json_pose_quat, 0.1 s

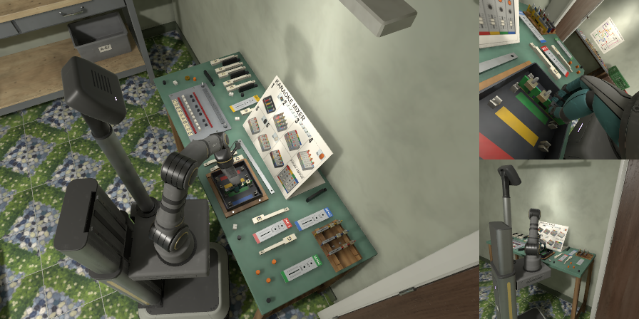R 285 222 65, 0 -4 -100, 41 -91 3, 5, tips 13 30 104, 19 48 105, 6 47 105. Base. Camera 260 -355 1247, 4 51 -86, 100 -5 1
{"arm": {"position": [0.285, 0.222, 0.065], "rotation": [0.018, 0.977, 0.211, -0.003], "gripper": 0.005, "thumb": [0.013, 0.030, 0.104], "index": [0.019, 0.048, 0.105], "middle": [0.006, 0.047, 0.105]}, "base": [0.000, 0.000, 0.000]}

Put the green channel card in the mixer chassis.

{"arm": {"position": [0.285, 0.222, 0.057], "rotation": [0.024, 0.976, 0.215, -0.004], "gripper": 0.000, "thumb": [0.015, 0.047, 0.097], "index": [0.018, 0.040, 0.103], "middle": [0.005, 0.039, 0.101]}}
